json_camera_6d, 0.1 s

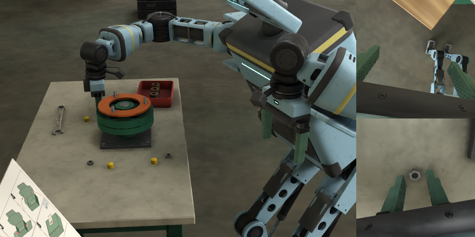R -275 -31 1873, 2 90 44, 18 43 -88, 33. L 226 57 1164, 1 90 44, -43 -39 82, 110. Base. Camera 817, -2 -90 -44
{"right": {"position": [-0.275, -0.031, 1.873], "rotation": [0.984, -0.096, 0.149, 0.176, 0.434, -0.883], "gripper": 0.033}, "left": {"position": [0.226, 0.057, 1.164], "rotation": [-0.904, 0.200, -0.378, -0.427, -0.391, 0.815], "gripper": 0.110}, "base": [0.000, 0.000, 0.000]}

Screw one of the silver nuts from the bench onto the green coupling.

{"right": {"position": [-0.275, -0.021, 1.878], "rotation": [0.984, -0.095, 0.149, 0.176, 0.434, -0.884], "gripper": 0.033}, "left": {"position": [0.226, 0.057, 1.165], "rotation": [-0.904, 0.199, -0.378, -0.427, -0.391, 0.815], "gripper": 0.110}, "base": [0.000, 0.000, 0.000]}
